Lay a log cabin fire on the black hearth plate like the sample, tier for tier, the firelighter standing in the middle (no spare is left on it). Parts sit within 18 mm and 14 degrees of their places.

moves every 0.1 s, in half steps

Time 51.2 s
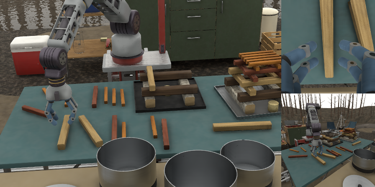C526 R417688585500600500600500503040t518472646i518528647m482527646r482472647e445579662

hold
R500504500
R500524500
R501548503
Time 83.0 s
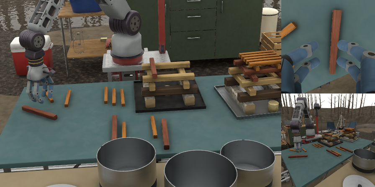C526 R387686629500600500449500414034t518475647i518525647m482525646r482475646e432562687

R459528491499516502500
R478516495
R492506498500502500500
hold
hold
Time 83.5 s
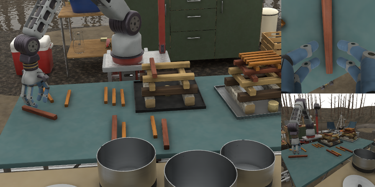C526 R383689628500600500445500416034t518475647i518525647m482525646r482475646e428566685

R500526500
R501550498
R501552498
R500536500t500502500i500498500m500499500r500501500
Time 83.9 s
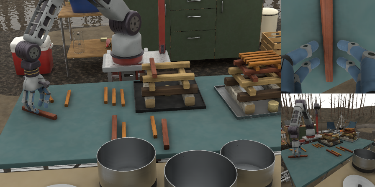C526 R383697628500600500445500416034t518475647i518525647m482525646r482475646e426570682

R499526502t500506500i500495500m500495500r500505500
R500514500t500509500i500491500m500492500r500508500
R500506500t500505500i500495500r500510500
Rt500505500i500495500m500495500r500505500
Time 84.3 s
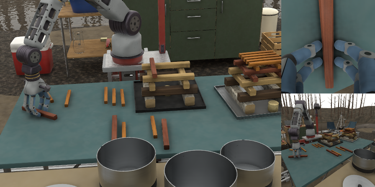C526 R383700628500600500445500416020t518483647i518518647m482519647r482482647e425572681

Rt500501500i500498500m500498500
Rt500505498i500492498m500493498r500506498
Rt500510496i500486495m500487495r500513495
Rt500513494i500482492m500482492r500517492
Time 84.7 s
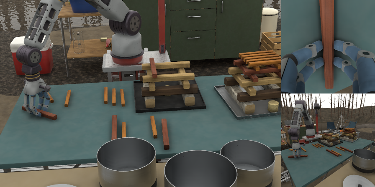C526 R383700628500600500445500416015t518485646i518516647m482516646r482485646e425572681

R500494500t500512495m500483493
R509464500500502500500r500516493
R525432505500504500500
R553424511500510500500
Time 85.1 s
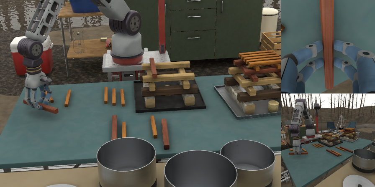C526 R386691628500600500443500418015t518485646i518516646m482516646r482485646e428567683

R582436518500516500500
R598446521500520500500
R603452521500520500500
R605458522501518498500
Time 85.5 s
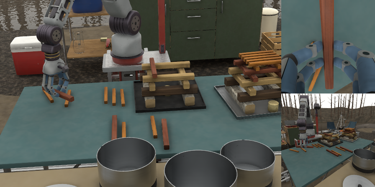C526 R407680633499600499432499426015t518485646i518516646m482516646r482485646e442554691

R605462522501518498500
R605464522501520498500
R606464523501520498500
R606466523501518498500
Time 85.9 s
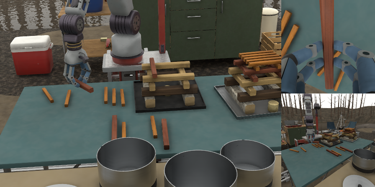C526 R430672638500600500422500437015t518485646i518516646m482516646r482485646e456546700

R606468523500518500500
R606470523500520500500
R608470524501520498500
R608472524501518498500
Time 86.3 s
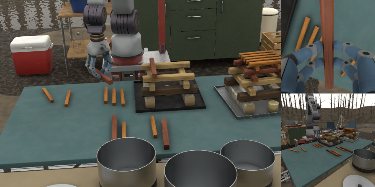C526 R453665643499600500414499449015t518485646i518516646m482516646r482485646e468540710

R608474524501518498500
R607474521501520498500
R607476521501520498500
R609478522501518498500
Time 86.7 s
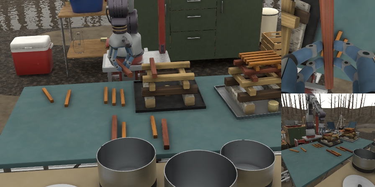C526 R477660648499600500408499461015t518485646i518516646m482516646r482485646e475537719

R611480523499518497500
R611480523499520497500
R611482523501520498500
R612486521501518498500
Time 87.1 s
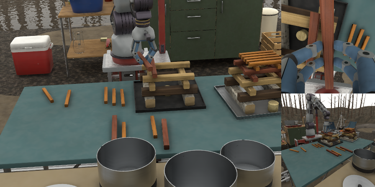C526 R500656653499600500403499475015t518485646i518516646m482516646r482485646e480536725

R612490521501518498500
R611494523501520498500
R611500523501520498500
R607510521499518497500
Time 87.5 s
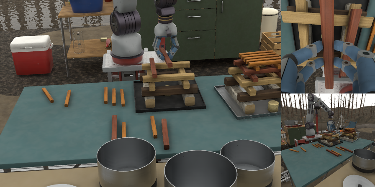C526 R524655658499600500401499489015t518485646i518516646m482516646r482485646e486536725

R599522519501518498500
R571534512501512498500
R540538506501506498500
R514526503
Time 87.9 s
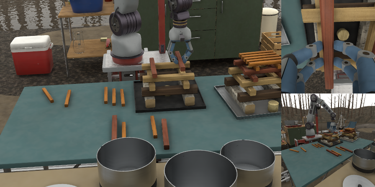C526 R537662661500600500400500496015t518485646i518516646m482516646r482485646e494539719

R504510500
hold
hold
R500512500r500515494
R500524500t500509497i500487495m500488496r500511496
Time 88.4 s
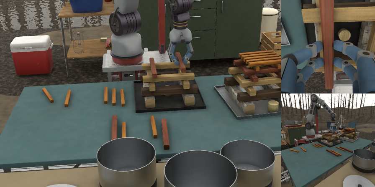C526 R537664661500600500400500496015t518485646i518516646m482516646r482485646e495539718

R501524498t500503499i500495499m500496499r500504499
R499516497t500499500i500501500m500501500r500499500
R498508499
Rt500499500m500501500
